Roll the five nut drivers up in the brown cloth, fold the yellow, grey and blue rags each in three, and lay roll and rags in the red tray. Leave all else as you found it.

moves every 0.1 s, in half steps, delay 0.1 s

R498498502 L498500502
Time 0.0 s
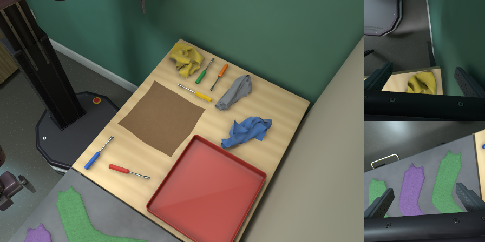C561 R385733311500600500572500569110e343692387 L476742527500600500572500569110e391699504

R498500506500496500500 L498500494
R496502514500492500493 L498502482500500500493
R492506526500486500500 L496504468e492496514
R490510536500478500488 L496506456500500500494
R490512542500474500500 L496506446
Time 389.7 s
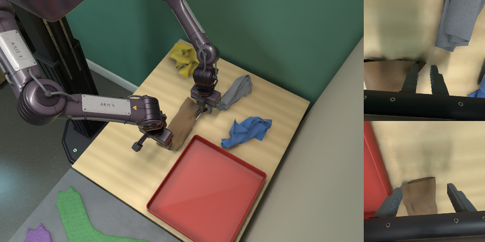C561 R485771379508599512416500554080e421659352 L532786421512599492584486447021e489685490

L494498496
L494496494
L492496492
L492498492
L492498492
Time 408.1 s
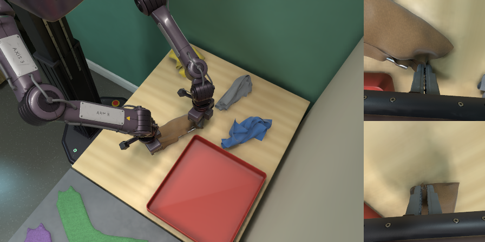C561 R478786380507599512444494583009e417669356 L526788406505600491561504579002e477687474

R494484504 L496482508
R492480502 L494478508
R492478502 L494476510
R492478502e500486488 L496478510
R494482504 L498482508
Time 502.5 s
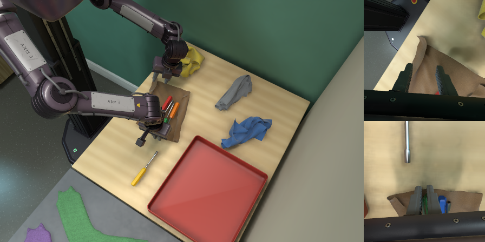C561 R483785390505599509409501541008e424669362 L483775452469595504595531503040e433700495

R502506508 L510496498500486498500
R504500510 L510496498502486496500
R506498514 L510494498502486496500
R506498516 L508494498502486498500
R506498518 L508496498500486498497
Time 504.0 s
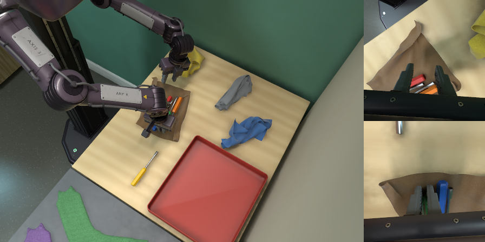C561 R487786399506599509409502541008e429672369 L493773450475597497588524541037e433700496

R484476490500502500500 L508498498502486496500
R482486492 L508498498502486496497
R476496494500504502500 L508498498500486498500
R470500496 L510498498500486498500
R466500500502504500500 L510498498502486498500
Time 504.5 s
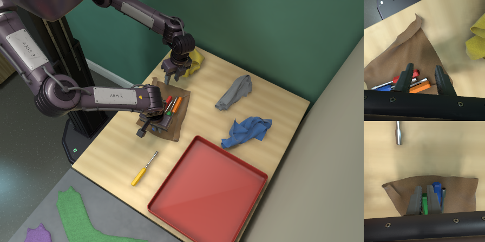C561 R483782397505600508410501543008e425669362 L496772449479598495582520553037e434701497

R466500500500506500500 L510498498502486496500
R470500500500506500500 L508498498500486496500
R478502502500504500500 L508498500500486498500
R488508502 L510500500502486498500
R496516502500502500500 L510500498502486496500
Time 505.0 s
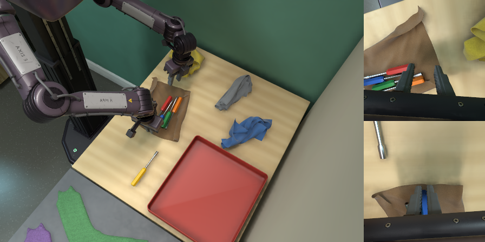C561 R476782396506599508412501547008e419669358 L498772448482598494575518564034e435701498

R500520502 L510500498502486496500
R498520504 L510500500502486498500
R498512506 L510500498500486498500
R500504506500500500500 L508500498500486496497
R504498510 L508500498502486496500
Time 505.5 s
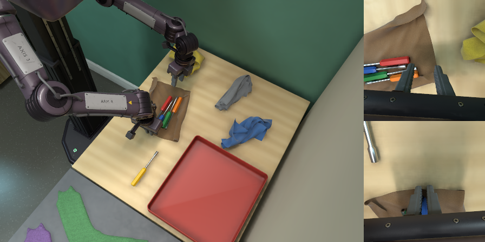C561 R475787397505599509412501548008e420672361 L502773447485599493566515574034e436701499

R506498514 L510500500502486498497
R508498516 L510500500502486498500
R508498516 L510500498502486496500
R508498518 L510500498502486496500
R508498518 L510500498500486498500
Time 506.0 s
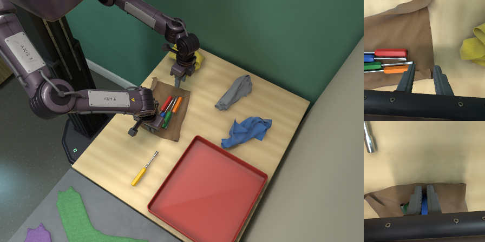C561 R477787400505599509412501548008e422673363 L505773447489599493555512582031e438701500

R506498516 L510502498500486498500
R504498512 L508502498502486496500
R502498510 L508500498502488496500
R500496504 L510500498502488496500
R498488498 L510502498500486498500
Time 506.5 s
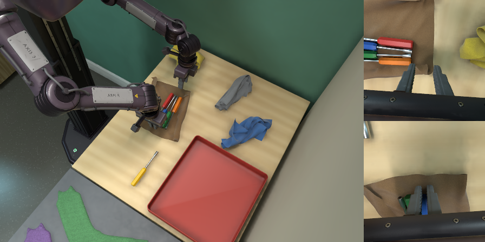C561 R479787404505599509412501548008e424673365 L508774446492600494545509589031e440701501

R496480494 L508502498500486498500
R494474492 L508500498502486496500
R494472490 L508500498502488496500
R494476490e500484484 L506500500500490498500
R494482494 L502500500500494500500
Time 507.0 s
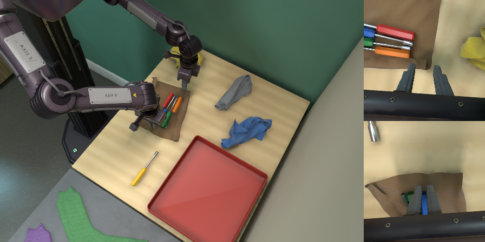C561 R478782402506599508412501548008e422671362 L511774445496600494533507594031e442701502

R496490496 L500500500
hold
L498498502500500498500
hold
hold
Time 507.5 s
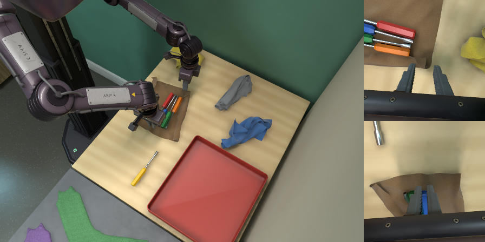C561 R478779401505599509412501548008e422669360 L511774445496600494530507595031e442702502

hold
R496494492 L498504498
R494488480500500500504 L498508496502500500500
R492484466500502500500 L500512494
R490482458500502500508 L500514494504500498500
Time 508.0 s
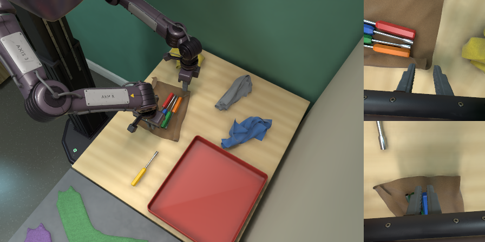C561 R477778398505599509412501548008e421668358 L511776445497600495530506595031e443702502

R488480450498502500500 L498518494504500496500
R486480446498502502504 L498520494504498496503
R486486444500504502500 L498518496504498498500
R488490442500504500504 L498516498504500498500
R489494440498502500500 L500518500
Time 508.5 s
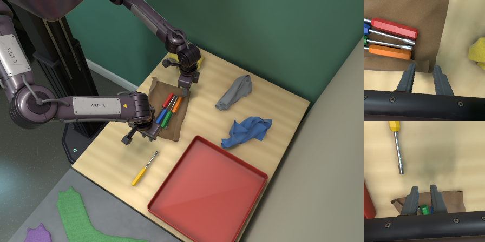C561 R474774383505600508413500550025e415664351 L511781443499600499530501595033e447702502

R489498438498502502503 L498518502502500498500
R487500432498504502500 L498516502
R487502430498504502504e494484490 L500518502
R489502436496502502500 L500514500
R492502448496502502500 L498510500498500500495
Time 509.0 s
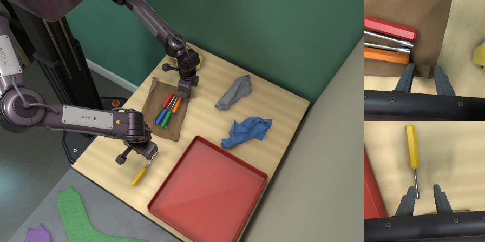C561 R471774365503600506415500552031e411660347 L511786443500600501530500595034e449701502

R492504464 L498506502
R494504478 L496502502500500500490
R496504488
R496504490 L498500500500500500490
R496504492 L498500498
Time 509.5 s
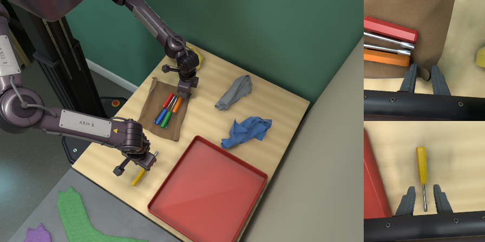C561 R470775357503600505415500553031e410659346 L511788442500600500530500596019e449701502

R496506494 L498498496500500500492
R498506494
R498506496 L498500498500500500496
R498504500
R498504500 L498500500
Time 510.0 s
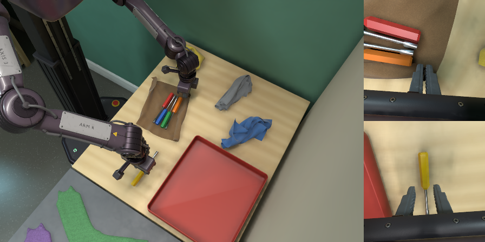C561 R470777355503600505415500553031e410660347 L511788441500600500530500595004e450701501

R500504500 L498500500
R500502500
hold
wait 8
R500498504
hold
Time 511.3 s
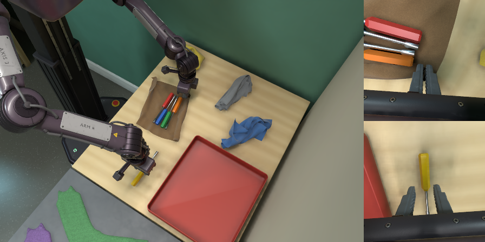C561 R470778354503600505415500553031e411661347 L511787441500600500530500595004e450701501

hold
hold
R498504502
R498510502
R498516502 L500498502
R498518502
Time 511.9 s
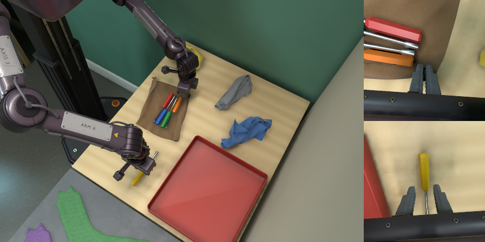C561 R470779355503600505415500553031e411661348 L511787441500600500530500595004e450701501

R496520504 L500498502500500500495
R496520504500502500500 L500496502
R498518502
R498514502 L500496502
R498510502 L500494502
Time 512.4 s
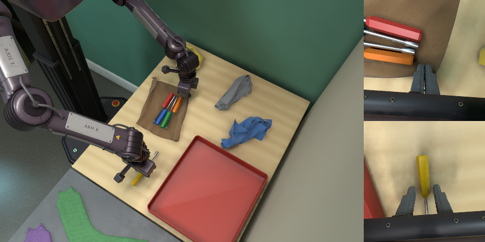C561 R470785355503600505416500554031e413665351 L511787441500600500530500595002e450701501

R498506502498500500494 L500492502
L500492502
R498498502500500500489 L500492502
L500490502
R500498500500500500485 L500488502
